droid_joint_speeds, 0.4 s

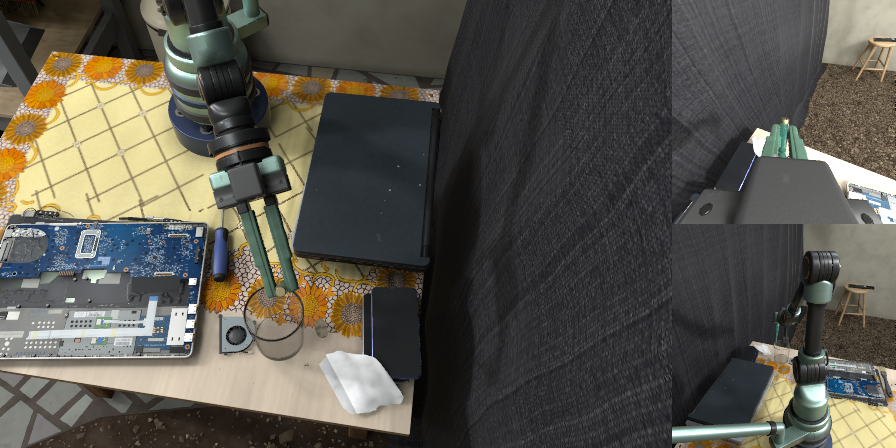R joints 17 -2 143 -19 11, 441 -138 211, 81 -25 -53, -39 -91 -16, 12. Camera 721 -254 802, -44 30 -85, 59 81 -2

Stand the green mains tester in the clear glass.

[0.04, 0.16, -0.04, -0.25, -0.33, 1.00]
